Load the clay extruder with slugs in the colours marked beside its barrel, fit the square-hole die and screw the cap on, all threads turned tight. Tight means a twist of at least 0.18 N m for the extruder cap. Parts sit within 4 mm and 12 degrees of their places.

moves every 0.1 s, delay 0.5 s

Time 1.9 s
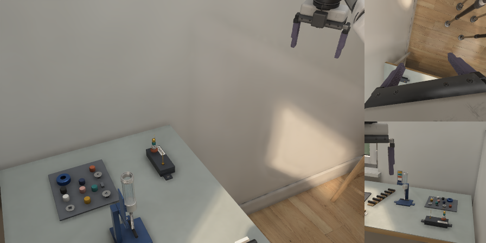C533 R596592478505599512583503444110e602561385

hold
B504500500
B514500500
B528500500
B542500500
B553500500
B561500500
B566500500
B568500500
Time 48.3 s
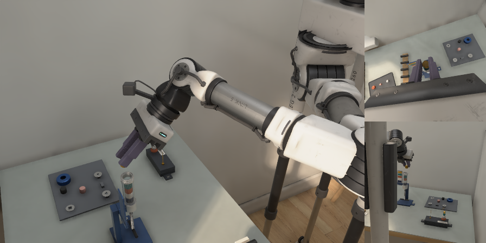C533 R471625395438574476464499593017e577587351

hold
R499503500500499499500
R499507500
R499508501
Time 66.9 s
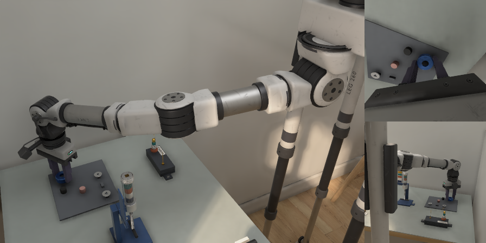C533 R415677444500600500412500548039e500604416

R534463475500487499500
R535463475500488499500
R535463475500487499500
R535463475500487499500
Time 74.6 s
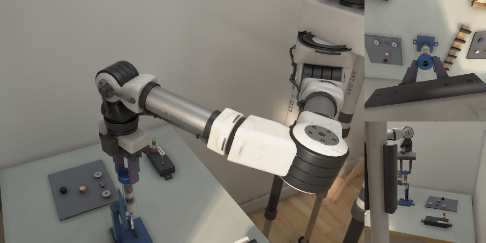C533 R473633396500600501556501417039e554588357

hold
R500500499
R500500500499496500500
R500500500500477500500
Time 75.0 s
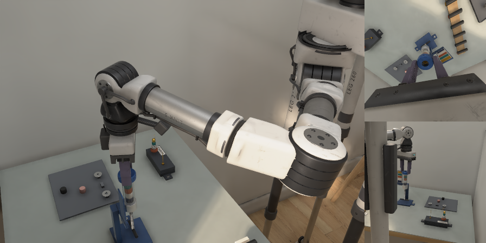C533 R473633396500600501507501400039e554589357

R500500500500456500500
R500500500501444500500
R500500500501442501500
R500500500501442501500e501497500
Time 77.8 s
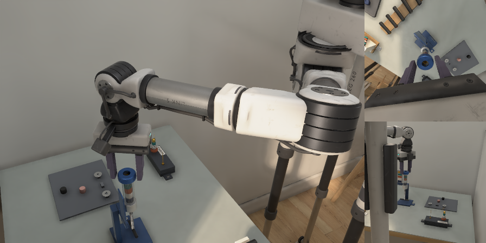C533 R473634395500600500401500490048e556570359

R500500500
hold
hold
hold
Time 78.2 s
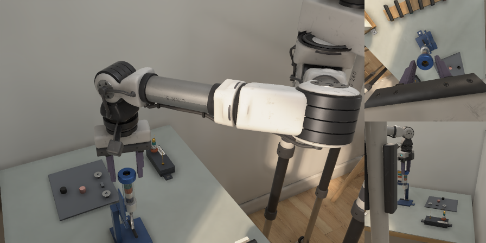C533 R473633395500600500403500477048e556569360

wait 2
R499500500500522500500
R499500500500545500500
R500500500499558500500
R500500500499558500500
R500500500500558500500e500515496
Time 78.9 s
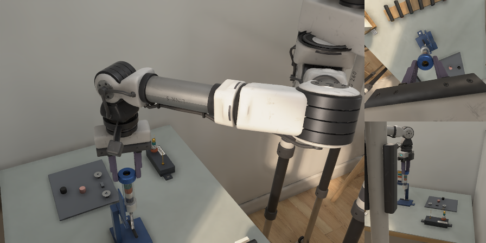C533 R473634395500600500403500477039e556569360

R500500500500558500500
R500500500499559500500
R500500500499559500500
R500500500499558499500
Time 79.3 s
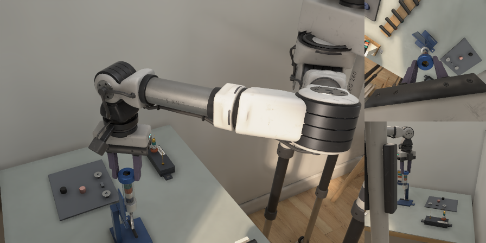C533 R473634395500600500403500525039e556572359

R500500499499558499500
R500500499499558500500
R500500499499558500500
R500500499499558500500
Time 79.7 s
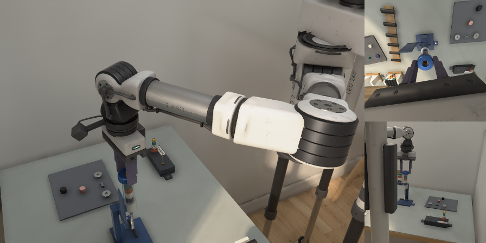C533 R473634395500600500451500587039e556577358

R500500499499559500500
R500500499498559500500
R500500499498558500500e499509499
R500500499499558500500
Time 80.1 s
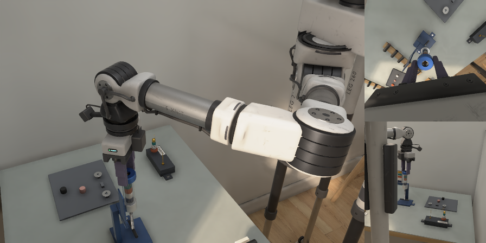C533 R473634396500600501529500596039e555580357

R500500498499558500500
R500500498499558500500
R500500498499558500500
R500500499500558500500
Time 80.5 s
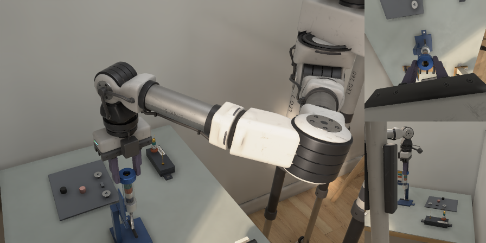C533 R473634396500600500594500535039e554584357

R499500499499558500500
R499500498499558500500
R499500498499555500510
R499500498499536500509
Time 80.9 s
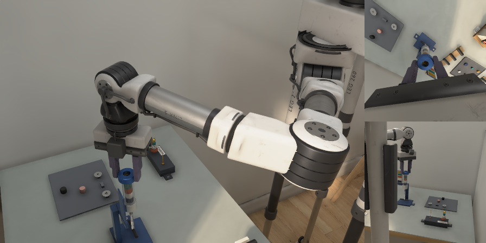C533 R473634396500600500594500466039e554586357

hold
R500500500
R500500501500497500500
R500500501500478500500
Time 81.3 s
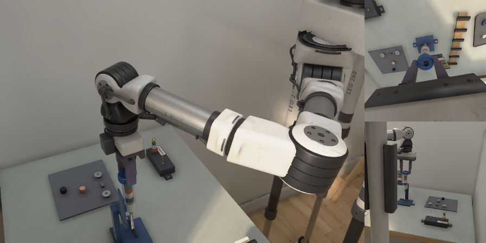C533 R473634396500600500541500409039e554588357

R500500500500456500500e500500500
R500500500500444500500
R500500500501442501500
R500500500501441501500
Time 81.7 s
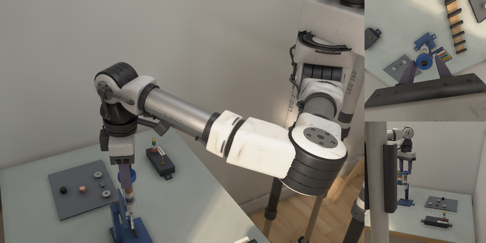C533 R473634395500600500510500401048e554588357

R500500500501441501500
R500500500501441500500
R501500500501441500500
R500500500501441500500
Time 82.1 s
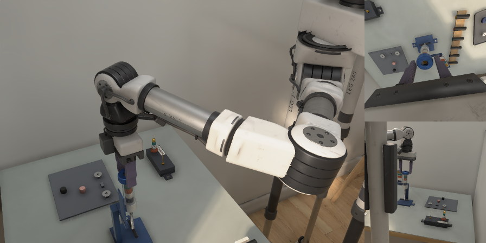C533 R473634395500600500564499423048e554587357

R500500500500441500500
R500500500500442500500e499496501
R500500500500442500500
R500500500501441501500
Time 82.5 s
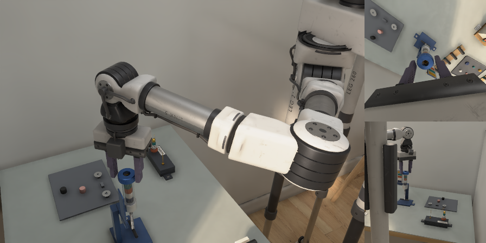C533 R473634395500600500600500494048e555585357

R500500500501441501500
R500500500501441501500
R500500500500441500500
R500500501500441500500
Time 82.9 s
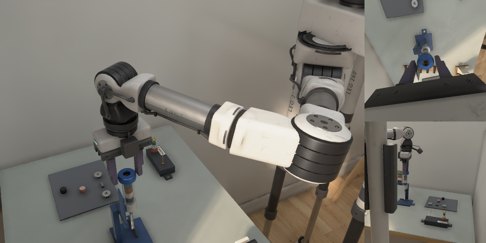C533 R473634395500600499580500561048e555583357

R500500501501442500500
R500499500501442501500
R500500500501441500500e502492501
R500500500500441500500
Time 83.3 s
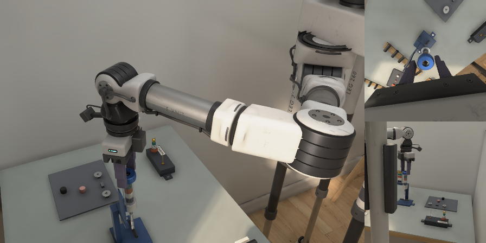C533 R473634395500600500500500600048e555579357

R499500500500441500500
R500499500500442500500
R501500500501445500500
R500500500500464501500
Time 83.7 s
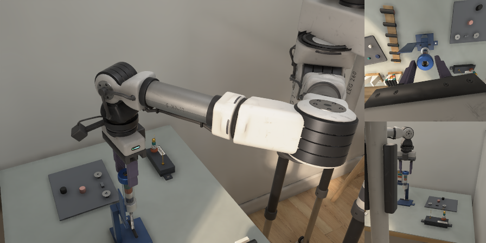C533 R473634395500600500435500576048e556576358

R500500500500485500500
hold
R500500500500500500477
hold
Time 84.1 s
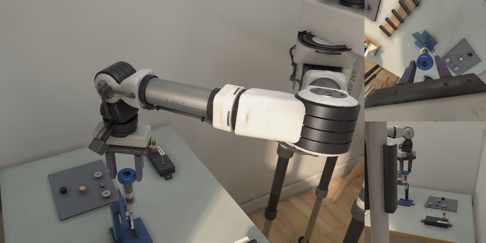C533 R473634395500600500400500504048e556571359

R500500500
hold
hold
hold
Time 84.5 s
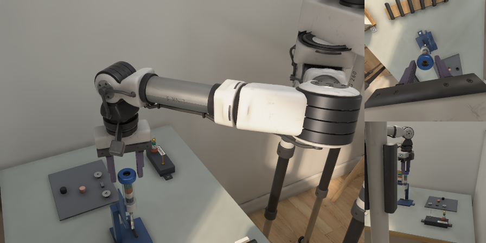C533 R473634395500600500404500473048e556569360

hold
hold
R499500500500523500500e499508498
R499500500500545500500
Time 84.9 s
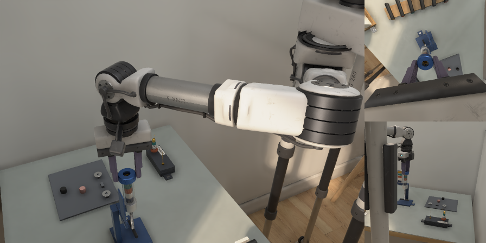C533 R473634395500600500404500473039e556569360

R500500500500558500500
R500500500500559500500
R500500500499559500500
R500500500499559500500
R500500500499559499500
R500500500499559499500
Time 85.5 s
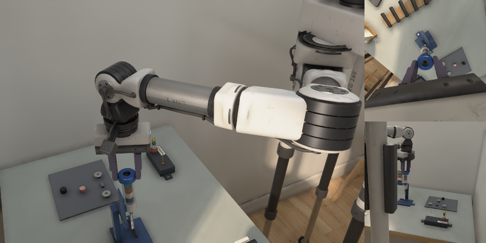C533 R473634395500600500400500501039e556571359

R500500499499559499500e499511498
R500500499499559500500
R500500499499558500500
R500500499499558500500
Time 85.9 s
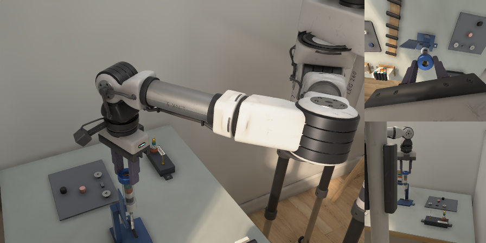C533 R473634395499600500440499580039e556577358

R500500499499559500500
R500500499498559500500
R500500499498559500500
R500500499499559500500
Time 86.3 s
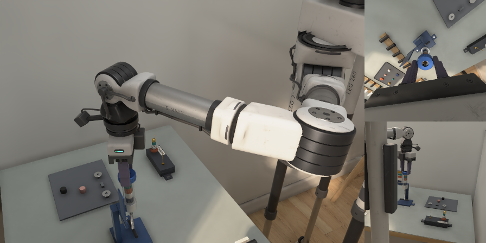C533 R473634396500600501518499598039e555581357

R500500499499559500500
R500500498499559500500e500509499
R500500498499559500500
R500500498499558500500
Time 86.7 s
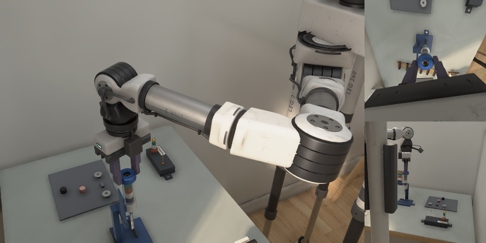C533 R473634396500600500584500555039e555583357

R500500499499558500500
R499500499499559500500
R499500498499559500500
R499500498499555500510
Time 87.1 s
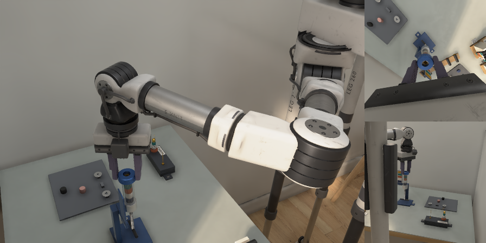C533 R473634396500600500597500476039e554587357

R499500498499536500509
R499500499499515500500
hold
R500500500500496500500
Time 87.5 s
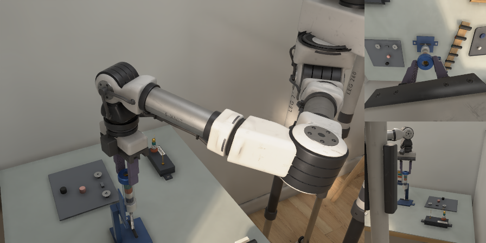C533 R473634396500600500549500413039e554588357

R501500500500477500500
R501500500500456500500
R500500500500444500500e500498500
R500500500501442501500
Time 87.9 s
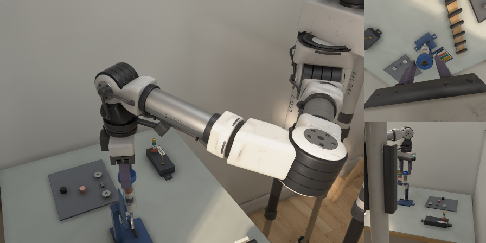C533 R473634395500600500509500400048e554589357

R500500500501442501500
R500501500501441500500
R500500500501441500500
R500500500500441500500
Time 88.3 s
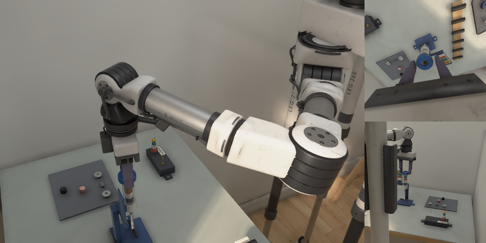C533 R473634395500600500547500412048e554588357

R500500500500442500500
R500500501501442500500
R500500500501441501500e501498500
R500500500500441501500
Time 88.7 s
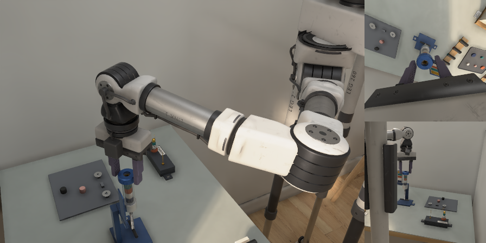C533 R473634395500600500596500473048e554586357

R500500500500441500500
R500500500501442500500
R500500500501442501500
R500500500501441501500
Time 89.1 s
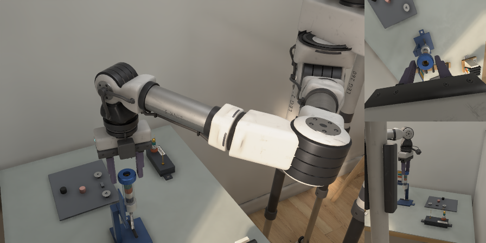C533 R473634395500600500591500542048e555584357

R500499500500441500500
R500500500501441500500
R500500501500442500500
R500500500501441500500
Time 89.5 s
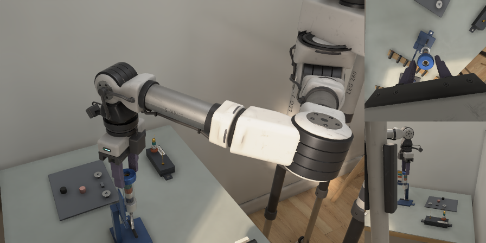C533 R473634395500600500522500598048e555581357

R500500501501441500500e500492502
R500500500500441500500
R500500500500442500500
R500500500500445501500
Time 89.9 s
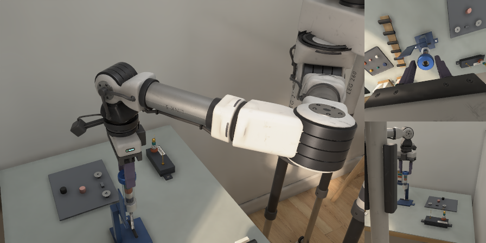C533 R473634395500600500443500582048e556576358

R500500500500464501500
R500500500500485500500
hold
R500500500500500500477
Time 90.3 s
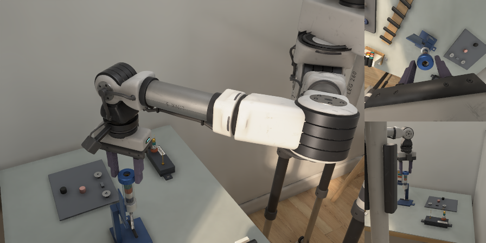C533 R473634395500600500401500515048e556572359

hold
hold
hold
hold
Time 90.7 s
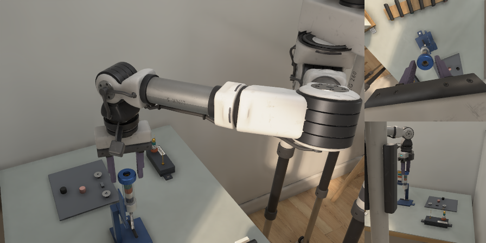C533 R473634395500600500404500473048e556570359

hold
R499500500500523500500
R499500500500547500500
R500500500500560500500
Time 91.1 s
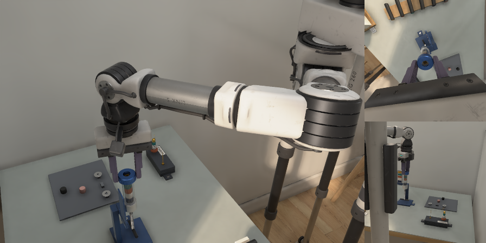C533 R473634395500600500404500473040e556570359

R500500500499560499500e498515497
R500500500499560499500
R500500500499560499500
R500500500500560500500
R500500500499560500500
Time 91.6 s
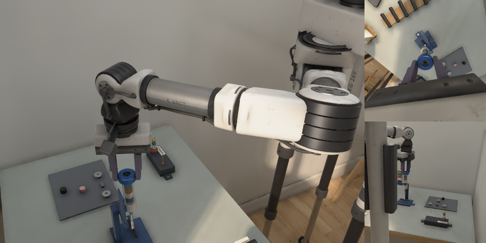C533 R473634395500600500401500513039e556573359

R500500499499560500500
R500500499499560499500
R500500499499560499500
R500500499499560500500
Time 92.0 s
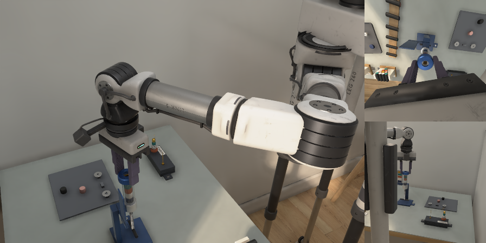C533 R473634395500600500443500582039e556578358

R500500499499560500500
R500500499499560500500
R500500499499560500500
R500500499499560500500
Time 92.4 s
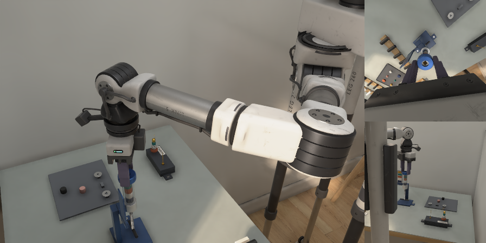C533 R473634396500600500523500597039e555581357

R500500498499560500500
R500500498499558501500
R500500498499543501500
R500500498499526500500
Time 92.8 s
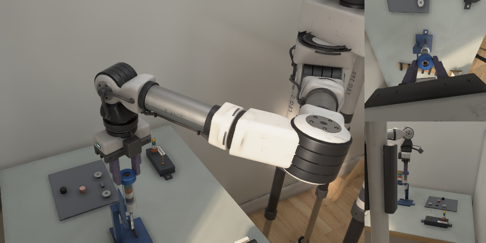C533 R473634396500600500587499549039e554584357

R499500499500515500500e499504500
R499500499500513500500
R500500498499513500500
R500500498499513500500
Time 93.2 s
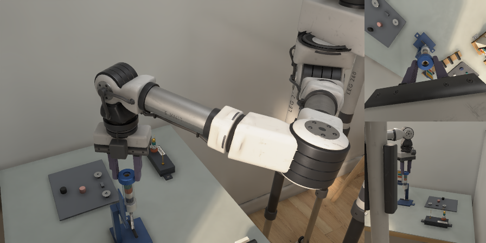C533 R473634396500600500596500471039e554586357

R500500498499513500500
R499500498500513500500
R499500499499513500500
R499500499499513500500
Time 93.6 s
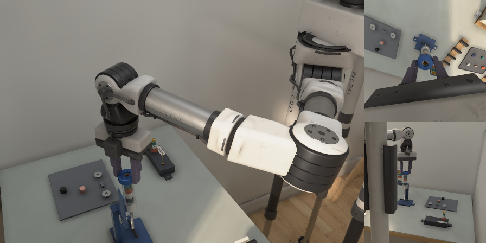C533 R473634396500600500586500449039e554587357

R499500499499514500500
R500500499500513500500
R500500500500499500500
hold
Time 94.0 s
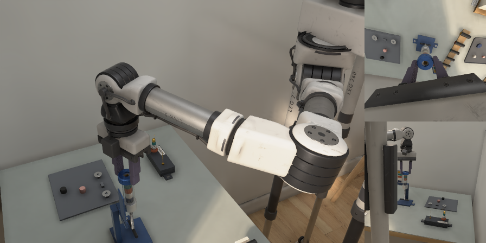C533 R473634396500600501575500434039e554588357

hold
hold
hold
R500500500500504500500
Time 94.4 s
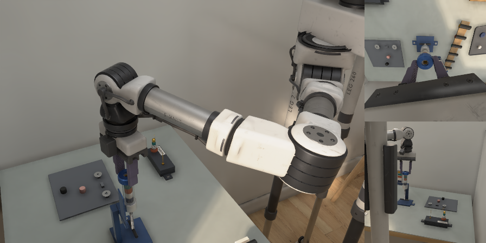C533 R472634395500600500563500422040e554588357

R500500500500509500500
R500500500500513500500
R500500500500513500500
R500500500500513500500
R501500500500513500500
